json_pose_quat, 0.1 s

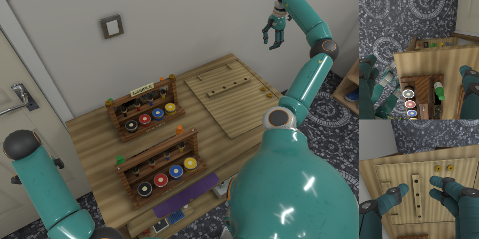R 217 -734 238, -1 0 -100, -78 63 1, 33, tips 0 -26 145, 12 25 147, -12 24 147. L 646 236 225, -1 0 -100, 74 -67 0, 126, tips 0 75 145, 12 -74 147, -12 -74 147. Base. Camera 196 350 924, 26 -56 -79, -91 -41 -1
{"right": {"position": [0.217, -0.734, 0.238], "rotation": [0.003, 0.432, -0.902, -0.002], "gripper": 0.033, "thumb": [0.000, -0.026, 0.145], "index": [0.012, 0.025, 0.147], "middle": [-0.012, 0.024, 0.147]}, "left": {"position": [0.646, 0.236, 0.225], "rotation": [0.001, -0.914, -0.406, 0.003], "gripper": 0.126, "thumb": [0.000, 0.075, 0.145], "index": [0.012, -0.074, 0.147], "middle": [-0.012, -0.074, 0.147]}, "base": [0.000, 0.000, 0.000]}

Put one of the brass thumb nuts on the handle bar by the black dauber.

{"right": {"position": [0.217, -0.732, 0.239], "rotation": [0.003, 0.432, -0.902, -0.001], "middle": [-0.012, 0.025, 0.147]}, "left": {"position": [0.645, 0.239, 0.224], "rotation": [0.000, -0.914, -0.405, 0.003]}, "base": [-0.003, 0.016, -0.012]}
